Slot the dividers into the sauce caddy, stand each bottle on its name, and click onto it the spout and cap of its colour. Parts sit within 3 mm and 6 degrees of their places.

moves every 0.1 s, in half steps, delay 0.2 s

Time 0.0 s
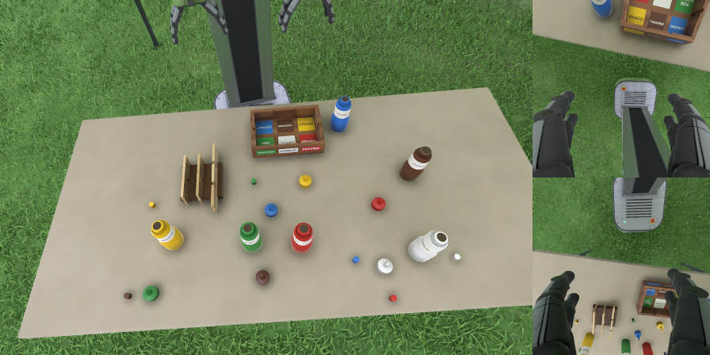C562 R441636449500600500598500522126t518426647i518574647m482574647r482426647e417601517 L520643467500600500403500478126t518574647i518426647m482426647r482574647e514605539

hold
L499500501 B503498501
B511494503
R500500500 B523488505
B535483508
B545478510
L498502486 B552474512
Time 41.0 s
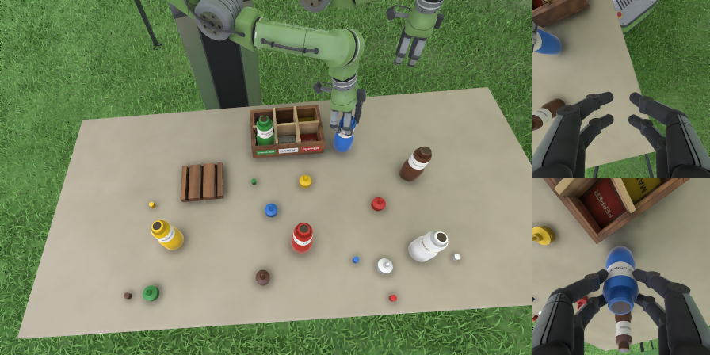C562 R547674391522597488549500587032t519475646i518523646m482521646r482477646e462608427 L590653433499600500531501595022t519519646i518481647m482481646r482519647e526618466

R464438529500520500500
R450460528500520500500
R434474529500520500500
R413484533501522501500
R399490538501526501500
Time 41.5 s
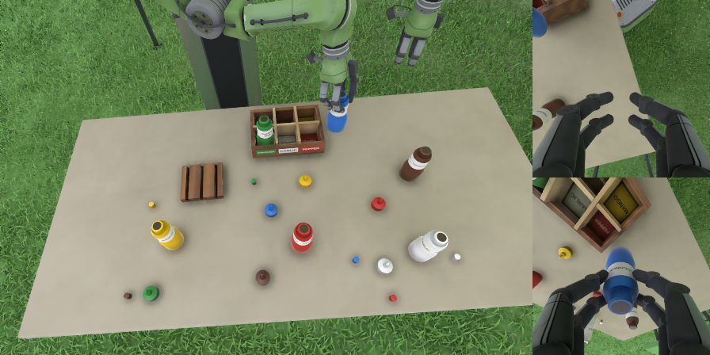C562 R539658398520597484563500577031t519476646i518523646m482521646r482478646e455610432 L590653434499600499531501595022t519519646i518481647m482481646r482519647e526618466

R390496541501528501500
R387500541500528500500
R386502539500528500500e404518533
R387504538501528501500e406512531
R390510532501528501500e409510529
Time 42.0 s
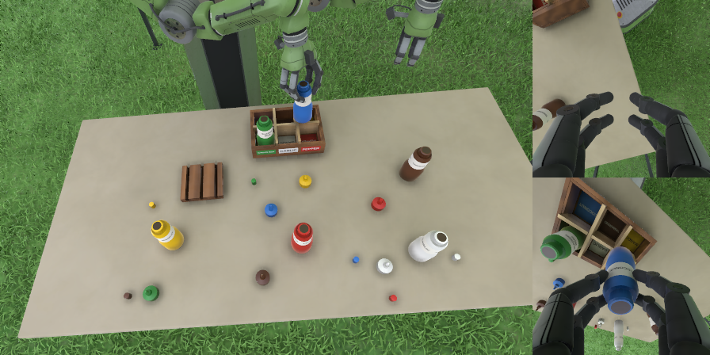C562 R512657408516597481579499561031t519476646i518523646m482521646r482478646e434619440 L590653434499600499531501595022t519519646i518481647m482481646r482519647e526618466

R396516524500526503500e413512525
R412518509500522503500e429508521
R434516500501516501500e447506514
R463510496500510500500e472502508
Re491500503
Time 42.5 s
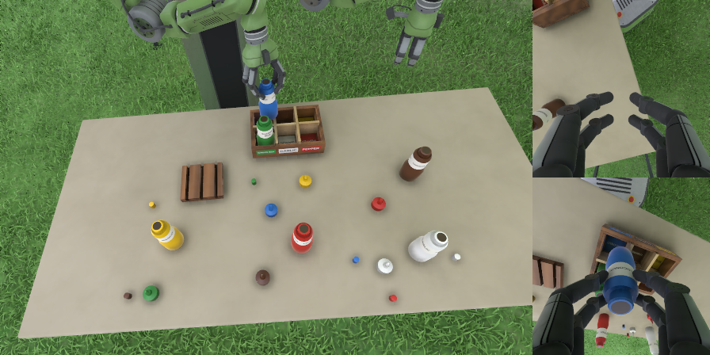C562 R487661413511597478590499543031t519476646i518523646m482521646r482478646e411622447 L590653434499600499531501595022t519519646i518481647m482481646r482519647e526618466

R497498500
hold
R499500501501500501500
R500510500504500504500
R501520499507500504500
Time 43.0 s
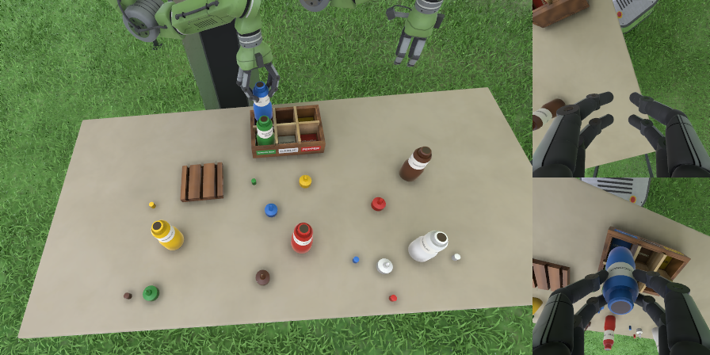C562 R485662412510597478592499540031t519476646i518523646m482521646r482478646e407623448 L590653433499600500531501595022t519519646i518481647m482481646r482519647e526618466

R499534499506500503500
R497546500
R497550503
R497544503
R497534503
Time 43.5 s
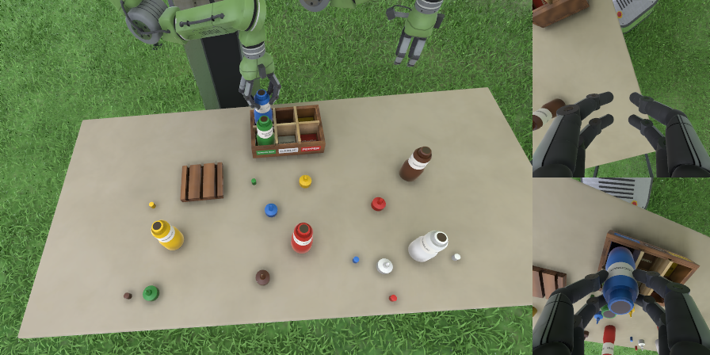C562 R485671412507598482592501540031t519476646i518523646m482521646r482478646e409624448 L590653433499600500531501595022t519519646i518481647m482481646r482519647e526618466

R497526503t500511496i500483494m500486495r500515495
R499516501t500504499i500494499m500495499r500505499
Rt500499500i500501500m500501500r500499500
R496502501t500499500r500499500
R496504501t500498500i500502500m500502500r500499500
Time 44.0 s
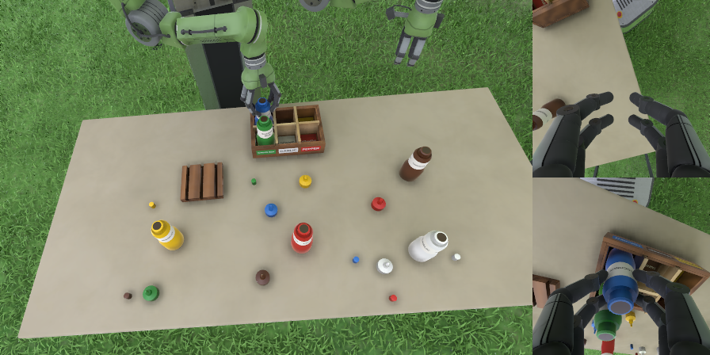C562 R485678412508598481592500540033t519475646i518523646m482521646r482477646e407626448 L590653434499600499531501595022t519519646i518481647m482481646r482519647e526618466

Rt500498500i500502500m500502500r500498500
R499496501t500494500i500506500m500507500r500494500
R499476501i500507500m500509500r500493500
R499452501t499497500i500505500m500507500r500495500
R499434501
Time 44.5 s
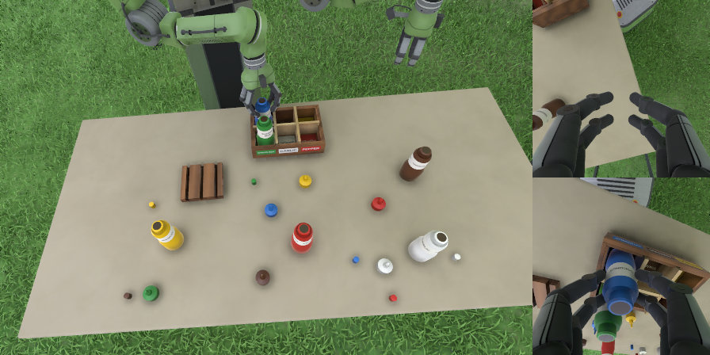C562 R485678412508598482592500540042t519470646i518528647m482526646r482472646e407626448 L590653433499600499531501595022t519519646i518481647m482481646r482519647e526618466

R497428503
R497434503
R499448501
R497470500
hold
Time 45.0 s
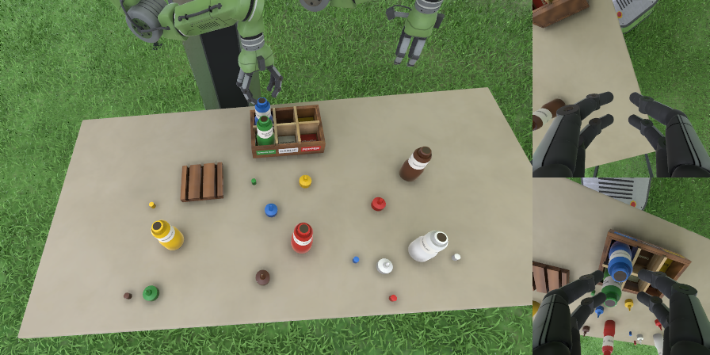C562 R485662412508598481592500540047t518468646i518532647m482531646r482469646e409623447 L590653434499600499531501595022t519519646i518481647m482481646r482519647e526618466

hold
R499500501
hold
B503506496
B507515490
B513527482
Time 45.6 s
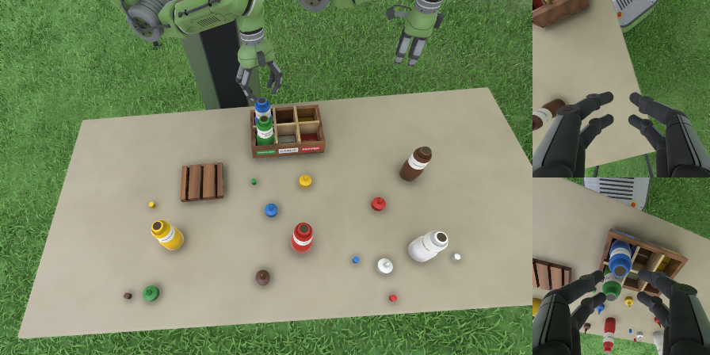C562 R485659412508598482592500540047t518468646i518532647m482531646r482469646e410622447 L590653433499600499531501595022t519519646i518481647m482481646r482519647e526618466

R507502499501500501500 B518537476
B522546470
B525552466
B528556463
B529557462
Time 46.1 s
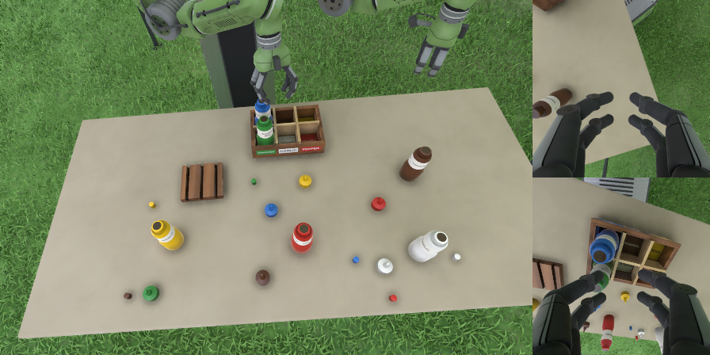C562 R498660407506598481595500533047t518468646i518532647m482531646r482469646e424622447 L604653420499600499538501592022t519519646i518481647m482481646r482519647e541618459

B527555463
B525551465
B522545469
B519538475
B514529481
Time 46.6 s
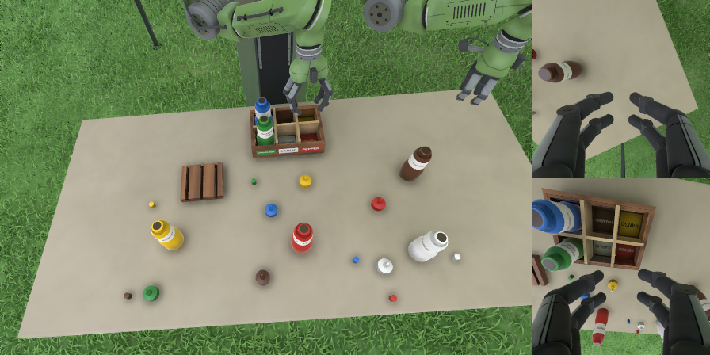C562 R519660395503598481598500520047t518468646i518532647m482531646r482469646e451622446 L627654394499600500550501587022t519519646i518481647m482481646r482519647e568618441

B508518489
hold
hold
hold
R497498503
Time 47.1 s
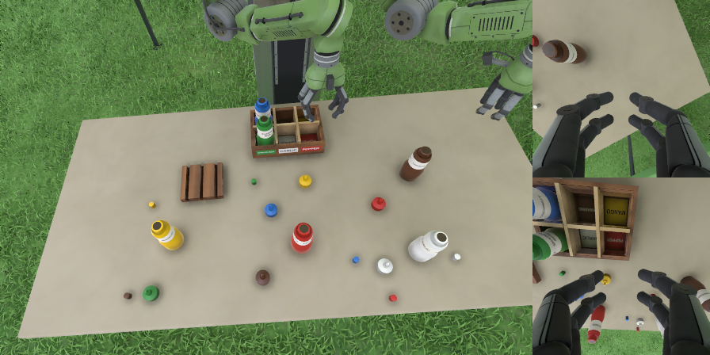C562 R527660390503598481599500515047t518468646i518532647m482531646r482469646e463622444 L634654384499600500554501584022t519519646i518481647m482481646r482519647e580618433

hold
hold
hold
hold
L496496504
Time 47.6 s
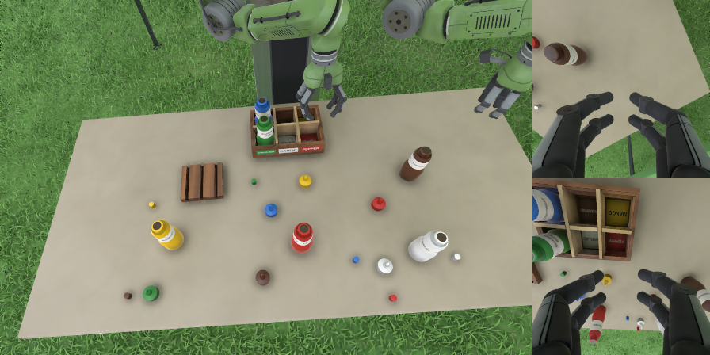C562 R526660391503598481599500515047t518468646i518532647m482531646r482469646e463622443 L633653385499600500554501584022t519519646i518481647m482481646r482519647e580618433

hold
Lt500502500i500499500m500498500r500501500
R495500483500498500500 L491502484499506499500t500507500i500493500m500493500r500507500
R491502456500494500500 L480508461497514497500t500512500i500488500m500487500r500512500e496502487
R485504426499488499500 L463512435496522496500i500489500m500489500r500511500e489498483
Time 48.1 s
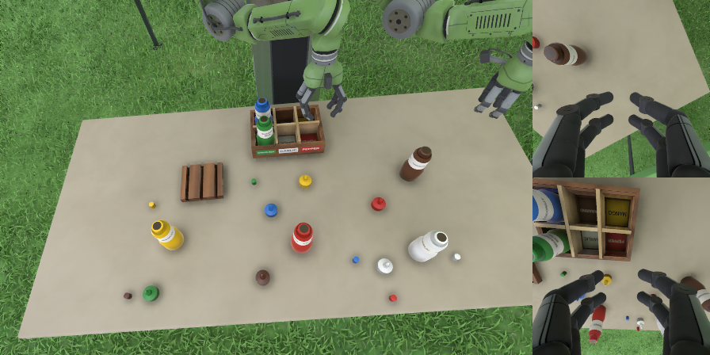C562 R526659391503598481599500516047t518468646i518532647m482531646r482469646e463622443 L633653385499600500554501584023t519520646i518481647m482481646r482519647e580618433

R478506405497484500500 L453512418496526493500e488496476
R474506395497484500500 L446512408493530493500e488498470
R473506390496484498500e516498474 L443512405493532493500t500501500e490504466
R473506390496482498500e524496447 L443514405492534494500e493504479
R475506392497482500500 L444512407492534494500
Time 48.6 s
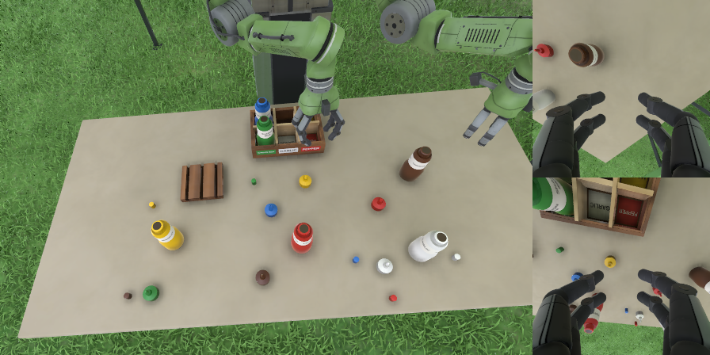C562 R522661369505598481596500527047t518468646i518532647m482531646r482469646e468621437 L623657365503600496571500570046t519531646i518469647m482469646r482531647e578618427

R473504390497484500500 L446512405492534494500
R472506392496484498500 L446510405490532495500
R470508393496482498500 L444512407490532495500
R470508393496482498500 L444512407492534497500
R472510395496484498500 L444512407490534498500
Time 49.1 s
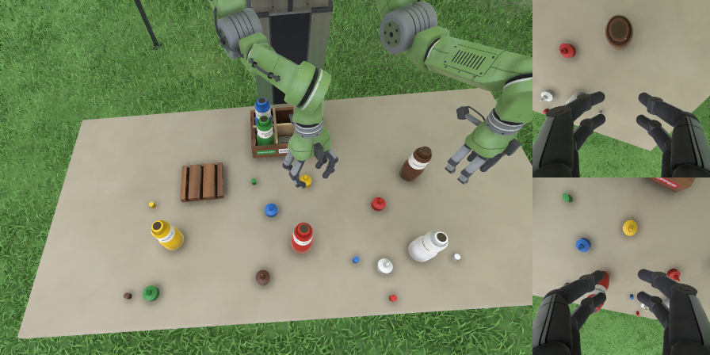C562 R515663340509598480591500541047t518468646i518532647m482531646r482469646e474619421 L610661340506599489588500547046t519531646i518469647m482469646r482531647e575618417

R476512396496484498500 L444512407489534497500
R483514412496486498500 L446514408489532497500
R492514433497490500500 L449516411490532498500
R500510462497494500500 L458516424490526498500
L469514441492520500500
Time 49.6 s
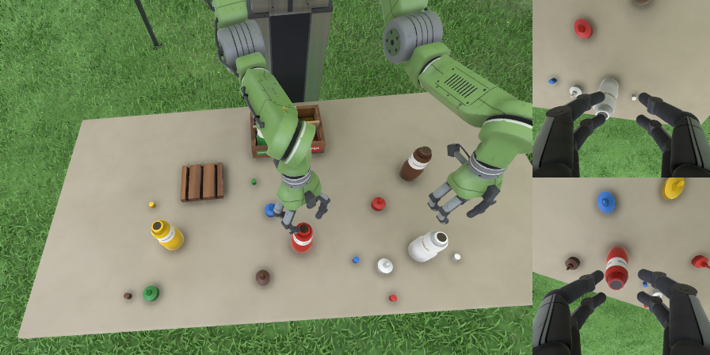C562 R510667314513597480584500554047t518468646i518532647m482531646r482469646e476613402 L596665315504598480598500519046t519531646i518469647m482469646r482531647e573613403

R499498501 L484508468494512500500
L493502490
hold
L500498503
hold
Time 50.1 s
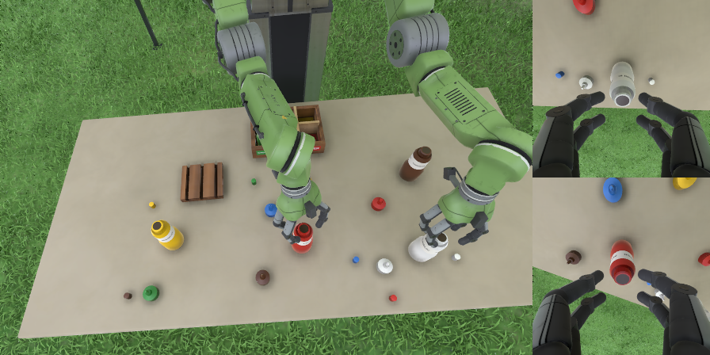C562 R510668311513597480583500555047t518468646i518532647m482531646r482469646e477611397 L590668304502597476600500506046t519531646i518469647m482469646r482531647e572609395

hold
hold
R500500503 L503498503
hold
hold
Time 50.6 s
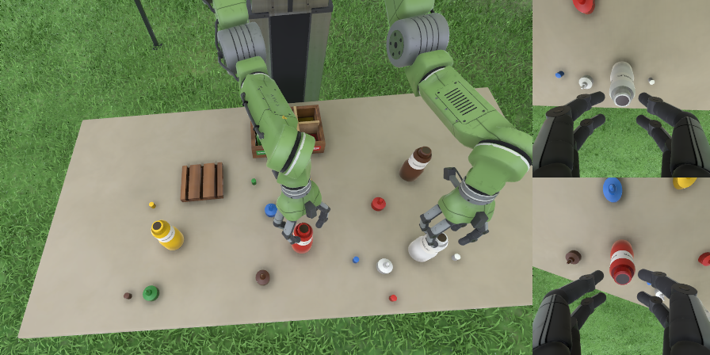C562 R510668311513597480583500555047t518468646i518532647m482531646r482469646e477611397 L590668304502597476600500507046t519531646i518469647m482469646r482531647e572609395

hold
R500520503
R501544501
R500556503
R500550503500500500500t500503500i500497500m500497500r500502500
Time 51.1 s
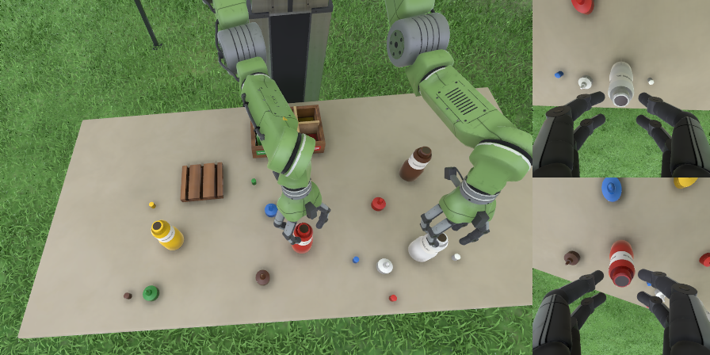C562 R510671311513597480584500555047t518468646i518532647m482531646r482469646e477611397 L591668304502597476600500507046t519531646i518469647m482469646r482531647e572609395

R500532503t500505500i500495500m500495500r500504500
R500514503
R497502503t500505500i500495500m500495500r500504500
R497502503t500505500i500495500m500495500r500504500
Ri500495500m500495500r500504500
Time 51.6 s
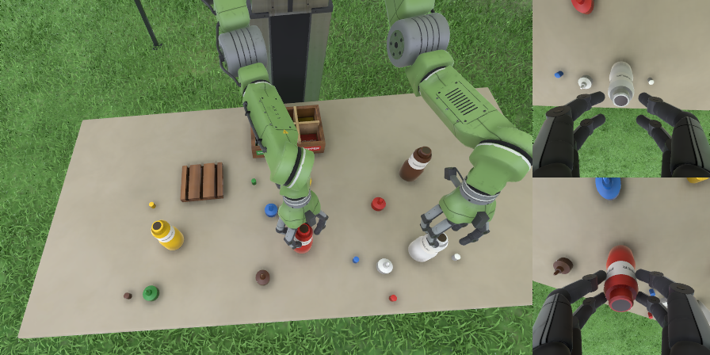C562 R511680311513597480583500555039t518473646i518527646m482527646r482472646e477613397 L591668304502597476600500507046t519531646i518469647m482469646r482531647e572609395

R499500501t500499500i500499500m500499500r500504500
R499502501t500499500r500504500
Rt500504499i500494499m500494499r500504499
R497500503t500511497i500486496m500486496r500512496
R498494504t500512497i500483495m500483495r500515496
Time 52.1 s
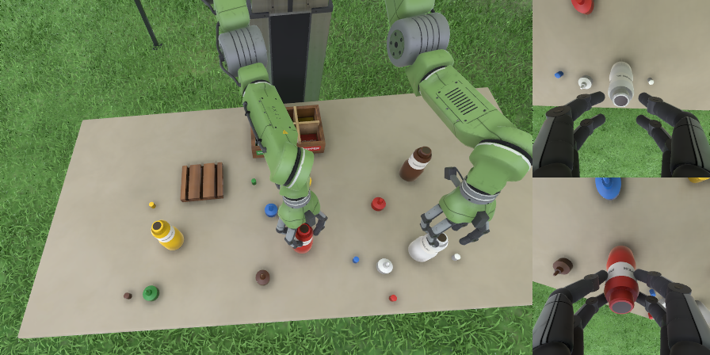C562 R510681311513597480583500555035t518474647i518525647m482525647r482476647e477613397 L591668304502597476600500507046t519531646i518469647m482469646r482531647e572609395

R498478513500498500500r500515496
R502462526500494500500r500514496
R506454550500488500500t500512496i500483494m500484494r500516494
R508454575500484500500t500513495i500481493m500482493r500518493
R512456597500484500500t500515494i500479492m500479492r500520492
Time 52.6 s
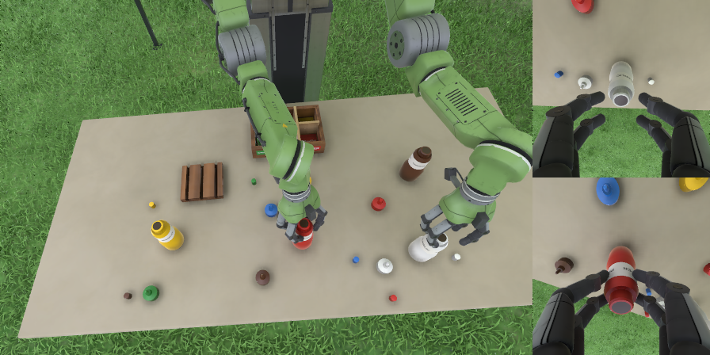C562 R511676314514597480582500557030t518477646i518523646m482522646r482477646e477614399 L591668304502597476600500507046t519531646i518469647m482469646r482531647e572609395

R513458606500482500500t500515495
R514464611500480500500t500514495r500519493
R513466612501480499500
R513470612503482500500
R514472614503482500500
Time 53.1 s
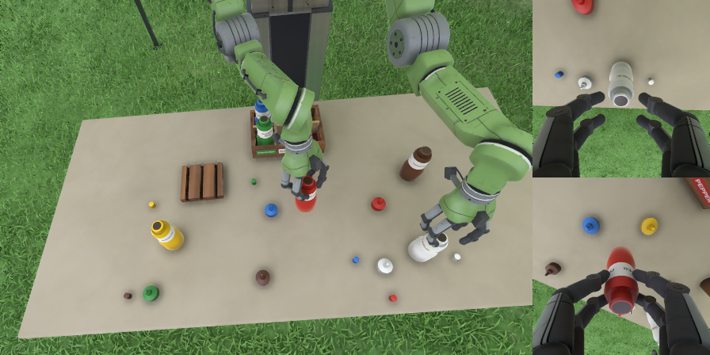C562 R514666339517597482572501569029t519478646i518523646m482522646r482478646e473620418 L591668304502597476600500507046t519531646i518469647m482469646r482531647e572609395

R515474615500480500500
R514476616500480500500
R514478616503480500500
R513484615503480500500
R514492614501480499500
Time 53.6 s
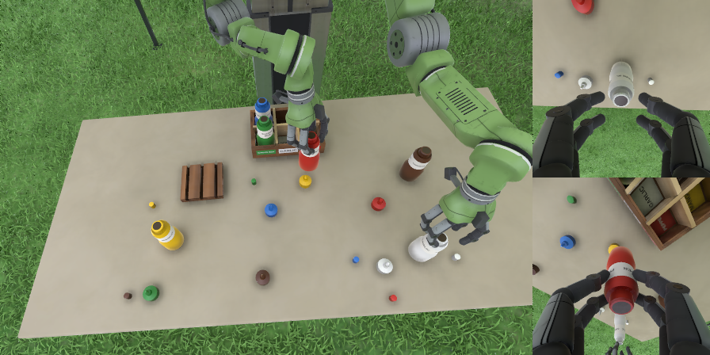C562 R518660368519597485560501580029t519478646i518523646m482522646r482478646e465622438 L591668304502597476600500507046t519531646i518469647m482469646r482531647e572609395

R513504606501480499500
R510512589503484500500
R508518567503488500500
R505512537
Re491494505
